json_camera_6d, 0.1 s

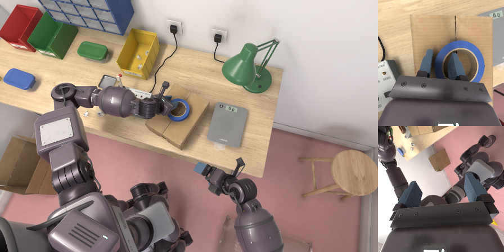R 65 183 829, -60 -12 79, 57 62 54, 94. L -83 -115 1060, 52 -24 82, 72 65 -27, 35. Camera 1090, -5 -32 -95
{"right": {"position": [0.065, 0.183, 0.829], "rotation": [0.556, -0.774, 0.301, 0.574, 0.620, 0.535], "gripper": 0.094}, "left": {"position": [-0.083, -0.115, 1.060], "rotation": [0.468, -0.726, -0.505, 0.716, 0.646, -0.265], "gripper": 0.035}}

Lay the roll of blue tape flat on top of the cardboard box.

{"right": {"position": [0.065, 0.183, 0.830], "rotation": [0.556, -0.774, 0.301, 0.573, 0.620, 0.535], "gripper": 0.094}, "left": {"position": [-0.083, -0.115, 1.060], "rotation": [0.467, -0.727, -0.504, 0.716, 0.645, -0.267], "gripper": 0.046}}
